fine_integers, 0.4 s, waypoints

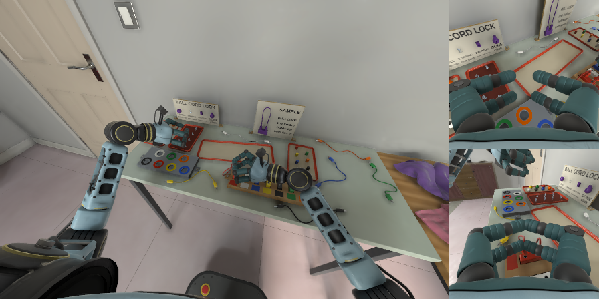R 472 70 94, 24 94 -24, 97 -25 0, 0, tips 19 -3 110, 19 6 111, -19 5 110, -19 -5 111. L 549 269 143, 73 -50 -47, -56 -83 0, 21, tips 19 19 109, 19 -18 109, -19 -18 109, -19 19 109. Base. Camera 131 19 515, 69 16 -71, 22 -97 0
47154,6996,9375,-15914,-12374,-12477,0,1857,-307,11024,1857,585,11124,-1857,536,11020,-1857,-546,11055,54920,26914,14293,23502,-7261,14133,2078,1859,1872,10904,1857,-1826,10875,-1857,-1839,10875,-1857,1881,10927,0,0,0

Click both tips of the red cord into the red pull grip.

47039,7136,8514,-15902,-12380,-12483,0,1857,1152,9632,1857,-1583,8820,-1857,-1437,8955,-1857,1499,8922,54918,26914,14293,23504,-7260,14133,2076,1859,1935,10933,1857,-1818,10884,-1857,-1879,10891,-1857,1914,10954,9,-17,1
